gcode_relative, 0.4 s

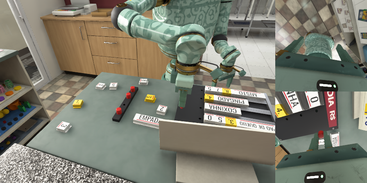R 532 -396 940, 0 0 -100, 71 -70 0, 18. L 345 44 734, 0 0 -100, 0 -100 0, 110. Base. Camera 880 -706 1312, -75 31 -58, 42 91 -6

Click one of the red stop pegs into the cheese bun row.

T1 G91 G1 X37.3 Y38.7 Z-5.5 A0.0 B0.0 C0.0 S0.0
